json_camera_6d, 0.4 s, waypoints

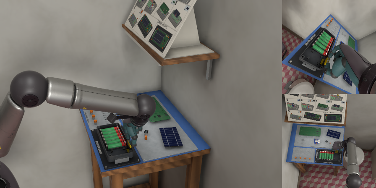R -40 181 1204, 1 90 44, -33 -41 85, 11, tips 18 28 107, 18 64 109, 6 44 65, -10 42 57, -22 41 52. Base. Camera 771, 0 -89 -47
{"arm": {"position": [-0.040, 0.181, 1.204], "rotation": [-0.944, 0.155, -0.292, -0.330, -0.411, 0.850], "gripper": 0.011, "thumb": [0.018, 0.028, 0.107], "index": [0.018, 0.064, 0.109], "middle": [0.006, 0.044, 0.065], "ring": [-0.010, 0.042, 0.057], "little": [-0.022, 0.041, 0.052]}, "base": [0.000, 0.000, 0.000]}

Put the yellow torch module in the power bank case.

{"arm": {"position": [-0.046, 0.186, 1.205], "rotation": [-0.945, 0.145, -0.292, -0.326, -0.407, 0.853], "gripper": 0.000, "thumb": [0.017, 0.030, 0.105], "index": [0.018, 0.060, 0.106], "middle": [0.006, 0.045, 0.065], "ring": [-0.010, 0.043, 0.057], "little": [-0.021, 0.041, 0.052]}, "base": [0.000, 0.000, 0.000]}
